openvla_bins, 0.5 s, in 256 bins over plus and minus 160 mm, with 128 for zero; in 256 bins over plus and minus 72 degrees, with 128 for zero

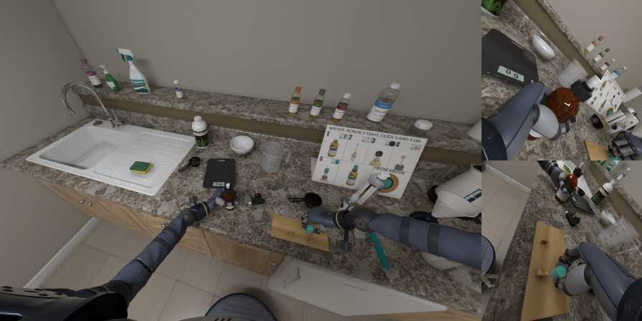R 290 282 665, 0 71 70, -78 -44 45, 18, tips 15 31 124, 24 65 126, 6 63 125, -10 40 64, -21 39 57. L -18 170 731, 99 11 5, -3 67 -74, 15, tips 15 -24 123, 20 -58 124, 4 -50 123, -12 -58 120, -28 -74 109. Base. Head 8 45. Camera 1616, 0 -71 -71

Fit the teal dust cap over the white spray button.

121 108 112 128 128 128 6 128 129 127 128 125 127 128 127 127 128 128 124 128 128 126 128 128 128 128 128 128 0 128 128 128 128 128 128 128 128 128 128 128 128 128 128 128 128 128 128 128 128
